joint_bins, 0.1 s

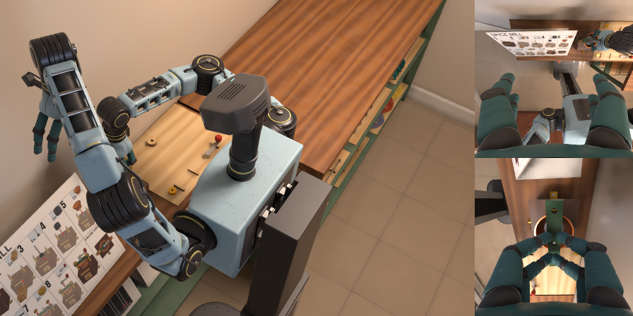R joints 88 21 -86 96 88 -93 75, 446 -19 193, 0 0 -100, 100 0 0, 5, tips 19 -10 128, 19 11 130, -19 2 126, -19 -8 128. L joints 170 24 -138 71 -27 115 -61, 376 212 583, 0 0 -100, 0 -100 0, 112, tips 19 66 131, 19 -66 131, -19 -66 131, -19 66 131. Torso joints 775. Base. Camera -318 835 1572, 27 -59 -76, -85 -51 9

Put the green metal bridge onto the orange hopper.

127 128 128 128 127 129 128 1 128 128 128 128 128 128 128 128 128 128 128 128 128 128 128 128 128 128 128 255 128 128 128 128 128 128 128 128 128 128 128 128 128 128 128 128
